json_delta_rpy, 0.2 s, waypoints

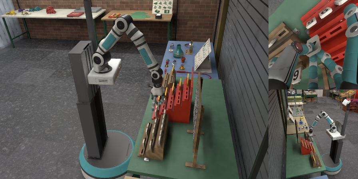R 512 -141 159, 6 -1 -100, 99 -9 7, 5, tips 0 -10 147, 90 -29 145, 6 9 146, -6 9 147, -90 -29 145. Base. Camera 569 -1501 1144, -15 83 -54, 99 15 -5

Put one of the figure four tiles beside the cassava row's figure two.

{"arm": {"position": {"x": 36.2, "y": 59.4, "z": 0.5}, "rotation": {"roll": 0.2, "pitch": 0.5, "yaw": 0.0}, "grip": 0.00, "thumb": {"thumb_x": 0.0, "thumb_y": 14.1, "thumb_z": -8.6}, "index": {"index_x": 0.5, "index_y": -0.6, "index_z": -0.1}, "middle": {"middle_x": -7.6, "middle_y": -9.8, "middle_z": -7.3}, "ring": {"ring_x": 8.2, "ring_y": -10.7, "ring_z": -7.5}, "little": {"little_x": 0.3, "little_y": -0.1, "little_z": 0.0}}, "base": {"forward": 0.0, "left": -0.3, "turn_left": 0.0}}
